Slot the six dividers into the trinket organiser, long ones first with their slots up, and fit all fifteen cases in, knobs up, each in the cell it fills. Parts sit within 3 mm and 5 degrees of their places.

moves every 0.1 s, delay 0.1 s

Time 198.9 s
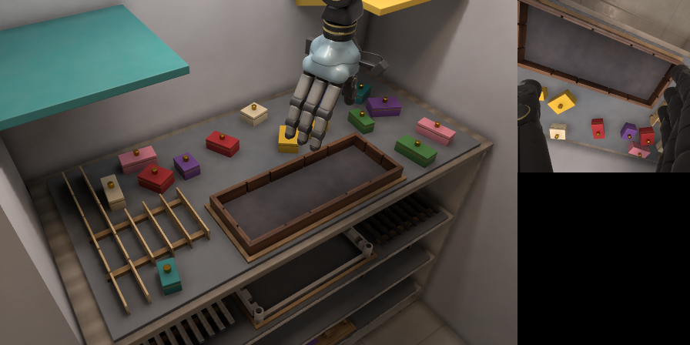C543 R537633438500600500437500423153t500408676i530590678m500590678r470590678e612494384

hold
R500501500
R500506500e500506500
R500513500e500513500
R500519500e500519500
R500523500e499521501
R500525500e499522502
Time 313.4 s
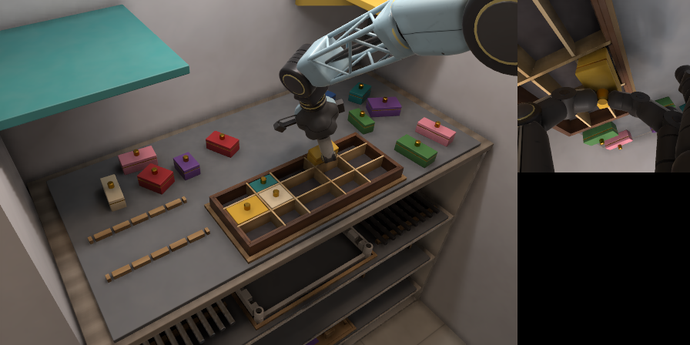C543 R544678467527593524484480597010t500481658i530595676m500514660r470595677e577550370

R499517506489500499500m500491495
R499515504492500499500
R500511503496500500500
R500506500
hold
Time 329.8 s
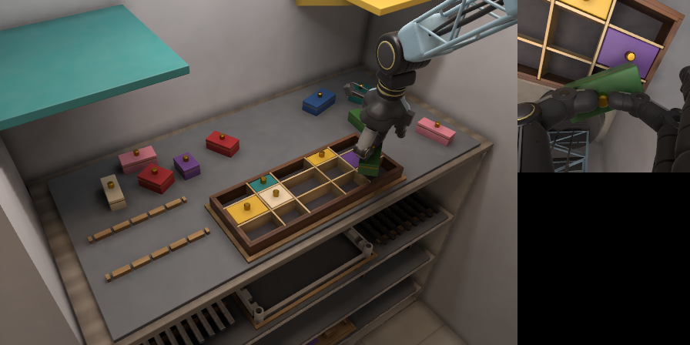C543 R568669454498599513567492574009t500482657i530599675m500514660r470603673e606532359

R459500472500524498500
R458502472500525498500
R458505472499525498500
R463509476499522498500
R475513483499517498500
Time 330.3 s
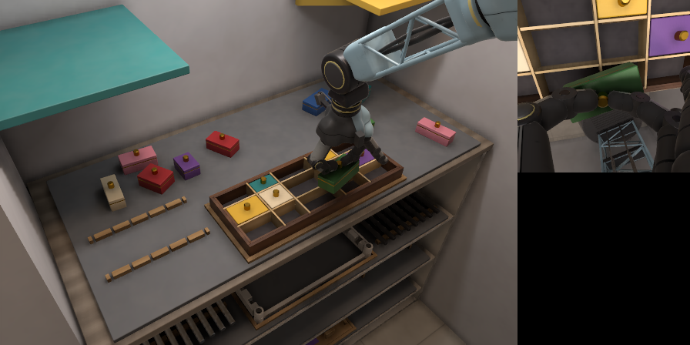C543 R546670439507599512592489537009t500482657i530599675m500514660r470603673e590536350

R486513490499512499500
R494507497
hold
hold
R501501499
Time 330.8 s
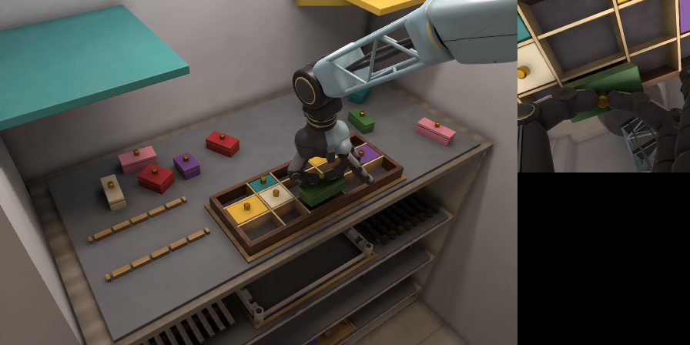C543 R538675434511599509597487519009t500482657i530599675m500514660r470603673e582540348

R501502498501501500500
R501504499
R500505500
R498504501
R496503501500500501500
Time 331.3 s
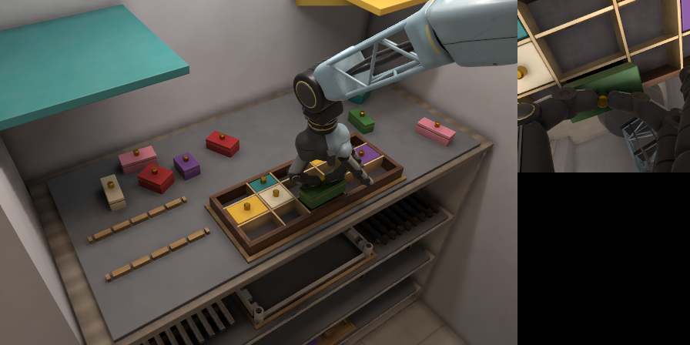C543 R538677433511599510597487518009t500482657i530599675m500514660r470603673e581541347

R498506500502500504500
R502510499504500506500
R505513497505500507500
R505515497505500508500
R503515498503500506500
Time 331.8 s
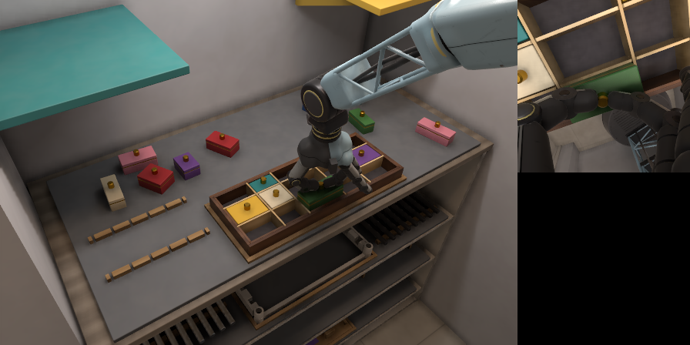C543 R538681433504599515598493518009t500482657i530599675m500514660r470603673e583540347

R502511499
R500506500501500501500
hold
hold
R501501500t500507497m500486492r500504498
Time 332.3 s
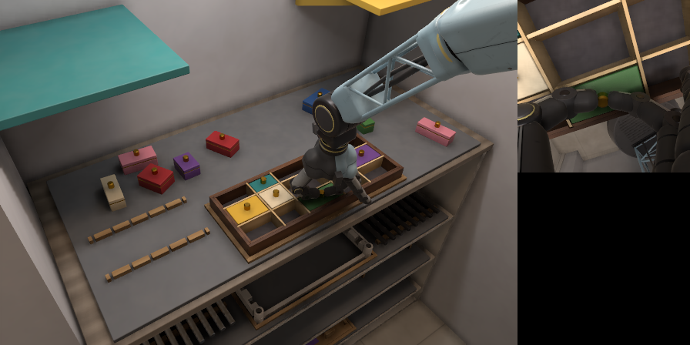C543 R539686433498598518598498518009t500482657i530599675m500514660r470603673e583539348

R501502500t500502499m500495498r500501499
Rt500499500m500499500r500499500
R500501500m500501500r500499501
Rt500499500
Rm500501500
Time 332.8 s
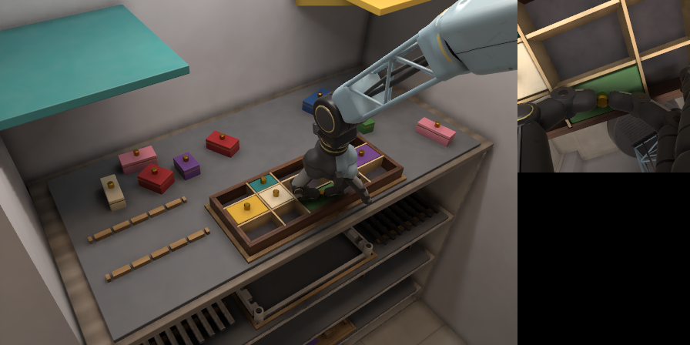C543 R539686433498598518598498518011t500480657i530599675m500515660r470603673e583539348

Rt500497500i500503498m500504500r500502499
Rt500493500i500510494m500509500r500508495
Rt500490501i500514491m500511500r500514490
Rt500490502i500515490m500510501r500510492
Rt500492502i500514490m500508501r500506495
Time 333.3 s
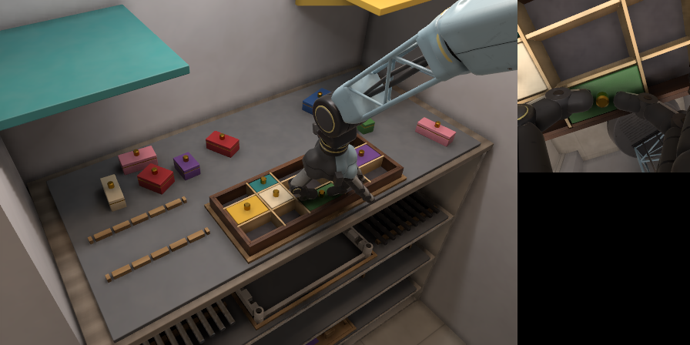C543 R539687433498598518598498518026t500474656i530610669m500523659r470613667e583539348

R501497501500498500500t500494502i500512491r500505496
R502488501500496500500m500503501r500507494
R507482505499490500500t500502501i500504496m500498500r500512490
R516483513499481500500t500506499i500502498m500497499
R524489520499475500500t500511497i500499501m500490496r500506495
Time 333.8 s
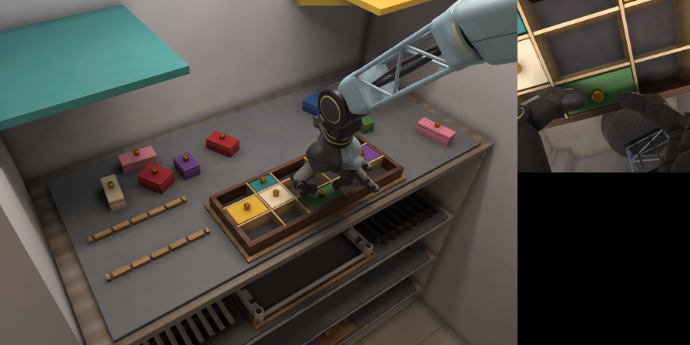C543 R541681434496598517596498529036t500469658i530622660m500528660r470617664e588537348

R527494521498473500500t500503500i500503497m500498500r500506495
R526497520498474499500t500499500m500498500
R526499521499474499500t500503499i500500499m500493498r500501499
R526499522499474500500t500498500i500504497m500501501r500503497
R528499522499473500500t500500501
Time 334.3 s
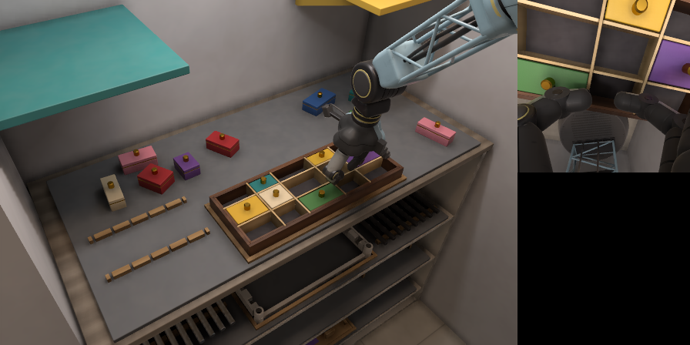C543 R555679445491599512570498571022t500475657i530619662m500520658r470621660e601534360

R528500523499473499500i500505496m500504502
R528500523499472499500i500505496r500505496
R529500524500471499500i500503497
R530500524500471499500r500503497
R529500523500471499500
